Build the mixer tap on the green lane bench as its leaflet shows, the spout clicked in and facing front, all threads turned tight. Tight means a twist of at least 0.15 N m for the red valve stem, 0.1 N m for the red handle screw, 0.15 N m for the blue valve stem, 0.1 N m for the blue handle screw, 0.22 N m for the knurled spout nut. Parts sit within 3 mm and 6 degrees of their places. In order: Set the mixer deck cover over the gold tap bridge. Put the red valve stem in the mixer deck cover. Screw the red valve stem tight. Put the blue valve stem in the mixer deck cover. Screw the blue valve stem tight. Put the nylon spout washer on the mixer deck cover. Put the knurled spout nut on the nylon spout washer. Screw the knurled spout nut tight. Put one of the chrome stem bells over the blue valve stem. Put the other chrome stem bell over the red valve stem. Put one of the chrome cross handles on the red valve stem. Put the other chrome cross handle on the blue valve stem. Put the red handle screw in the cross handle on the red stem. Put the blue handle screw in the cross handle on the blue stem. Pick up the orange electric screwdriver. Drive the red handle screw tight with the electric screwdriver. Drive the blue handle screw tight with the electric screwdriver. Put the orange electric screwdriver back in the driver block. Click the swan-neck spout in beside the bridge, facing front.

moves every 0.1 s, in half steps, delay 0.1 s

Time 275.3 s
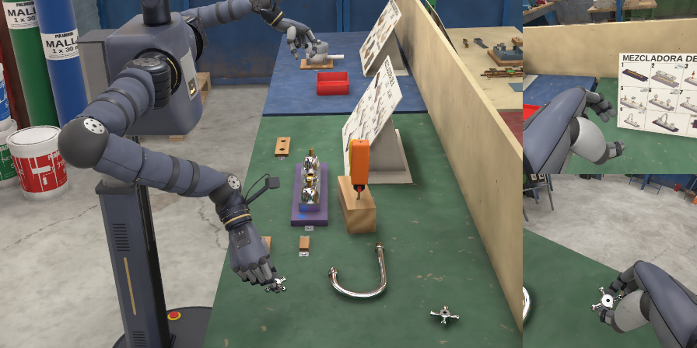C526 R494691521542591502504500400009t516531624i516564625m507545563r490543556l478542551e408609519 L524638762519587454408500461038t515479624i523426625m506427626r490459566l479461560e415616791

R554416553500460500500
R548432571500456500500
R537454589500452500500
R525476606501448499500
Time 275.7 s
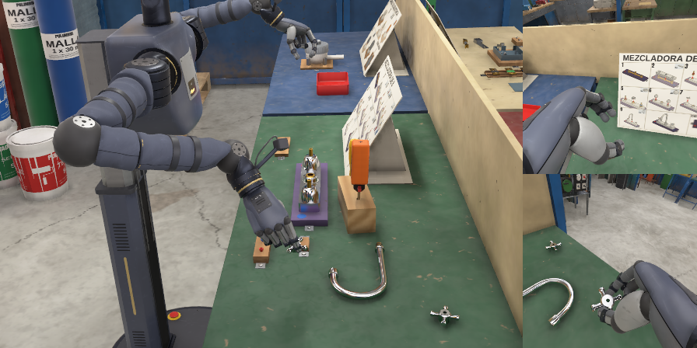C526 R505674532540591513531500405009t516531624i516564625m507545563r490543556l478542551e407608519 L524638762519587454408500461038t515479624i523426625m506427626r490459566l479461560e415616791

R519490619501446499500
R514498626500444500500
R513500627500444500500
R513500627501444499500
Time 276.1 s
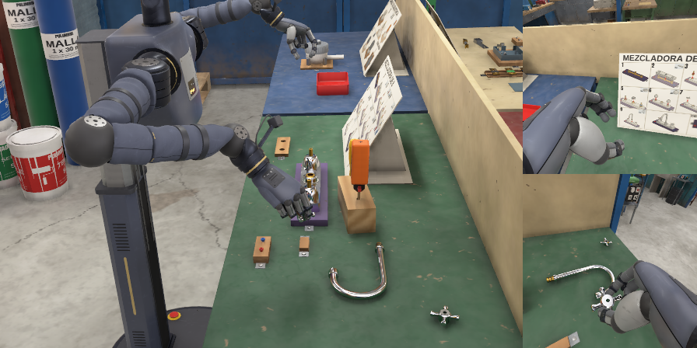C526 R509671558531591527566500425009t516531624i516564625m507545563r490543556l478542551e414608518 L524638762520587454408500461038t515479624i523426625m506427626r490459566l479461560e415616791

R514500629501444499500
R513500627500444500500
R514498629501444501500
R516498627503444500500
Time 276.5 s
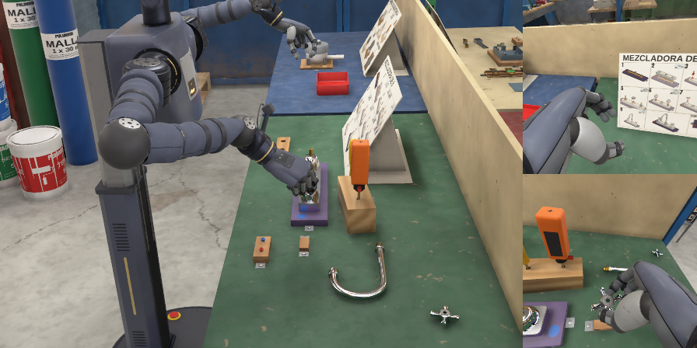C526 R512671586518591538591500458009t516531624i516564625m507545563r490543556l478542551e430610517 L524638762519587454408500461038t515479624i523426625m506427626r490459566l479461560e415616791

R516500627501444499500e612504528
R514500629500444500500e619498538
R514498629500444500500e619496549
R516498630501444499500e617494561
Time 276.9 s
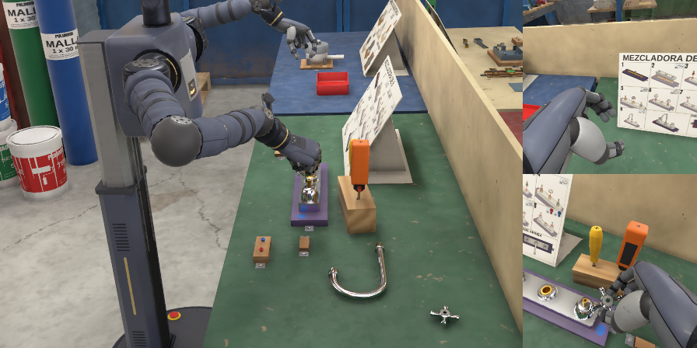C526 R515671613500591542600500499009t516531624i516564625m507545563r490543556l478542551e454611523 L524639762519587454408500461038t515479624i523426625m506427626r490459566l479461560e415616791

R516498630501444499500e616486573
R514498629500446500500e613476585
R514504626500448500500e603474598 Le500500500
R516510619501454499500e589480601
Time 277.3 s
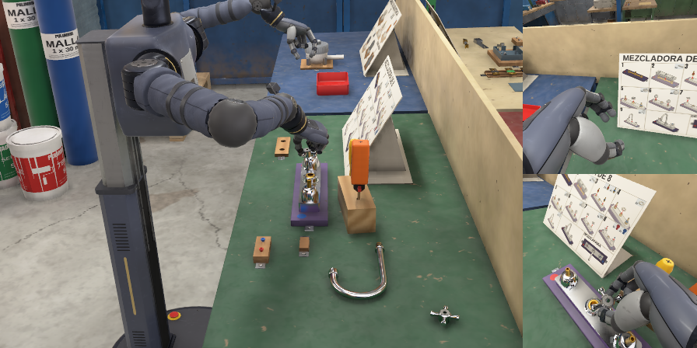C526 R518671641483591538592500540009t516531624i516564625m507545563r490543556l478542551e479608538 L524638762519587455408500461038t515479624i523426625m506427626r490459566l479461560e415616791

R516518607503460500500
R515524587500470500500
R515526568500480500500
R509524545501488499500
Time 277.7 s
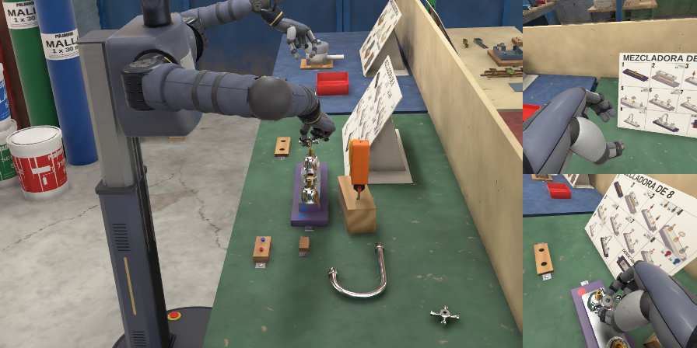C526 R521675665472591531575500566009t516531624i516564625m507545563r490543556l478542551e496605559 L524639762519587454408500461038t515479624i523426625m506427626r490459566l479461560e415616791

R506516525501492499500
R502508510
R501502501
hold
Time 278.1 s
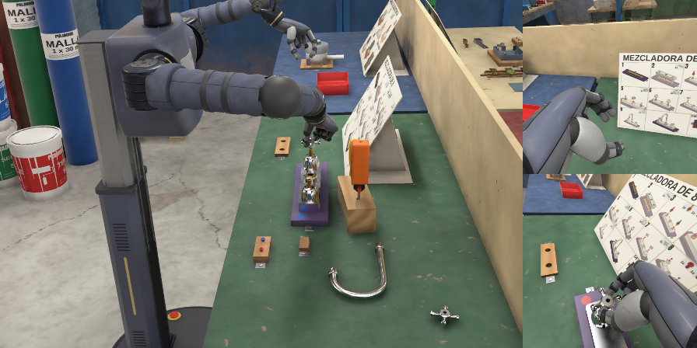C526 R522679671470591530570500571009t516531624i516564625m507545563r490543556l478542551e500608566 L524639762519587454408500461038t515479624i523426625m506427626r490459566l479461560e415616791

hold
hold
R500502500
R500504500
R500506500
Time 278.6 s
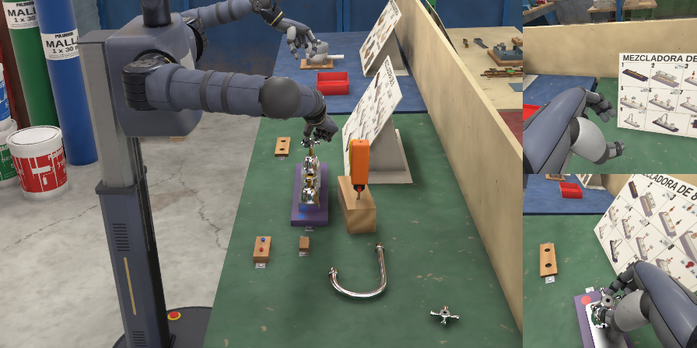C526 R522679671470591530571500571009t516531624i516564625m507545563r490543556l478542551e500608566 L524639762519587454408500461038t515479624i523426625m506427626r490459566l479461560e415616791

R500506500
R500506500
R500506500
R500508500
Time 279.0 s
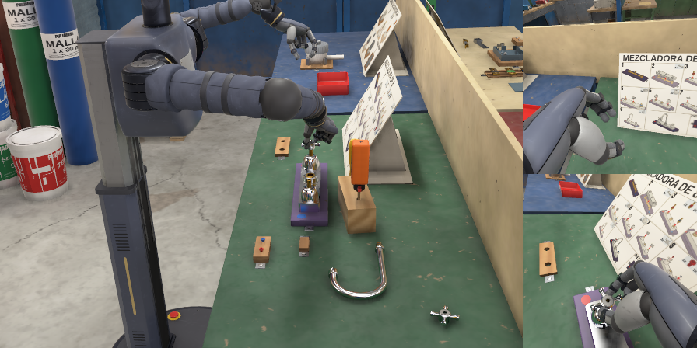C526 R522680672470591530571500571009t516531624i516564625m507545563r490543556l478542551e500609567 L524639762519587454408500461038t515479624i523426625m506427626r490459566l479461560e415616791

R499508499
hold
R500504497
hold
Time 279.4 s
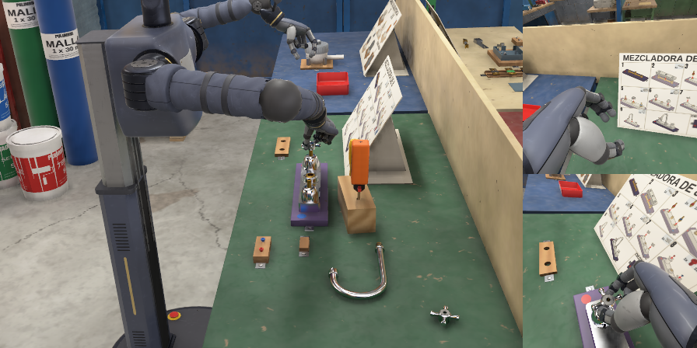C526 R522681672471591530571500571008t517531624i516564625m507545563r490543556l478542551e500610567 L524638762519587454408500461038t515479624i523426625m506427626r490459566l479461560e415616791

hold
R499498499
R499492499t499511497i502487496
R500486500
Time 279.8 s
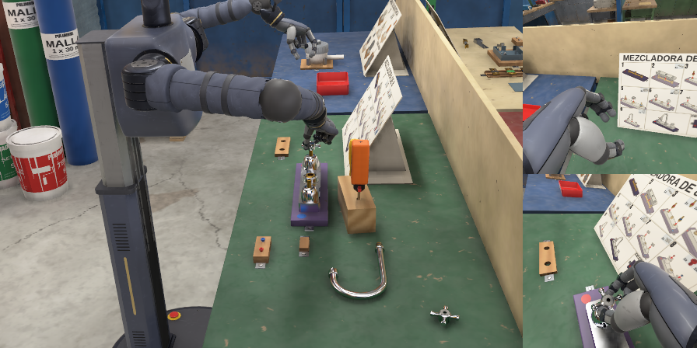C526 R522681671470591530571500571008t517531624i516564625m507545563r490543556l478542551e500610567 L524639762519587454408500461038t515479624i523426625m506427626r490459566l479461560e415616791

R500484500
R500490500
Re501492501
hold
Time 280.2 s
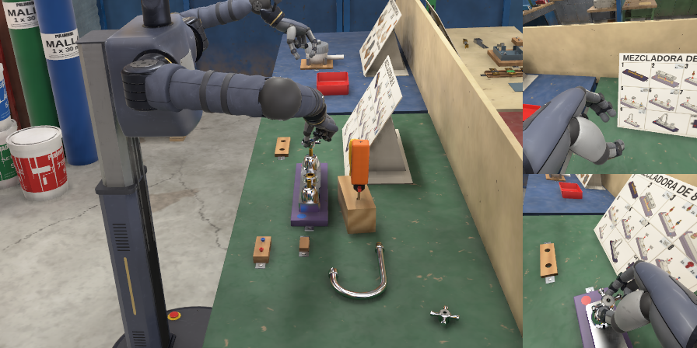C526 R522679671470591530571500571009t515531624i516564625m507545563r490543556l478542551e500609566 L524638762519587454408500461038t515479624i523426625m506427626r490459566l479461560e415616791

hold
R500502500
R499504499501500501500
R499506499
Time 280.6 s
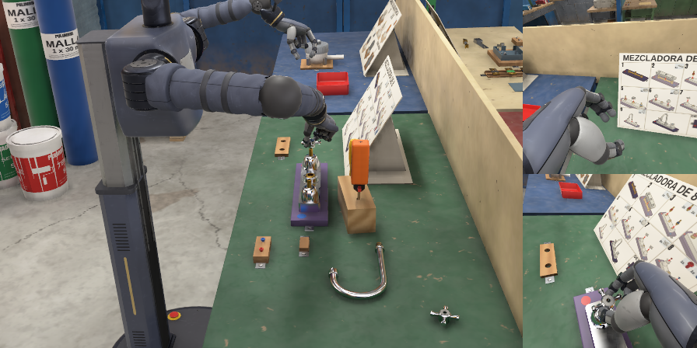C526 R522679672470591530571500571009t515531624i516564625m507545563r490543556l478542551e500608567 L524639762519587454408500461038t515479624i523426625m506427626r490459566l479461560e415616791

R500506500
R500508500
R500508500
R500508500t501512496i501487496
